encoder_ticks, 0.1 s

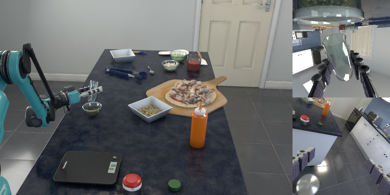R joints 20 -1 151 68 77 77, 400 -65 261, 52 77 -37, 85 -44 29, 116. L joints 97 70 148 86 49 -78, 129 972 118, 67 74 -5, -74 65 -17, 39. Torso joints 252. Camera 473 -328 763, -7 88 -46, 100 8 0
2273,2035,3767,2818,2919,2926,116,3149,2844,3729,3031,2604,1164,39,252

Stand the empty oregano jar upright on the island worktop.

2273,2035,3767,2818,2920,2926,116,3149,2844,3733,3035,2606,1141,0,252
